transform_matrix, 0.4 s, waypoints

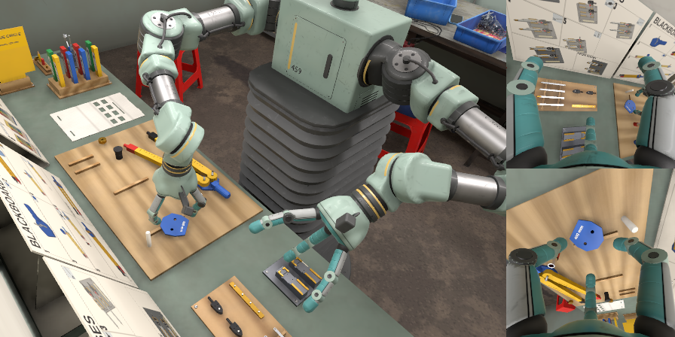R 526 6 881, 0 -17 -99, 67 -73 13, 77, tips 0 -47 147, 40 23 147, -40 23 146. L 517 340 1039, 78 -25 -57, 32 -63 71, 142, tips 0 82 147, 71 -41 147, -71 -41 147. Base. Camera 855 556 1586, -54 -51 -67, -74 66 10
right matrix: 0.742 0.671 0.004 0.526 0.662 -0.731 -0.169 0.006 -0.111 0.128 -0.986 0.881; gripper: 0.077; thumb: 0.000 -0.047 0.147; index: 0.040 0.023 0.147; middle: -0.040 0.023 0.146
left matrix: 0.535 0.318 0.783 0.517 0.738 -0.627 -0.250 0.340 0.411 0.711 -0.570 1.039; gripper: 0.142; thumb: 0.000 0.082 0.147; index: 0.071 -0.041 0.147; middle: -0.071 -0.041 0.147
base: 0.000 0.000 0.000

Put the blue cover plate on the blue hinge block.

right matrix: 0.735 0.678 0.006 0.525 0.670 -0.724 -0.162 0.008 -0.105 0.123 -0.987 0.861; thumb: 0.000 -0.046 0.147; index: 0.039 0.023 0.147
left matrix: 0.535 0.318 0.783 0.517 0.738 -0.627 -0.249 0.341 0.412 0.711 -0.570 1.039
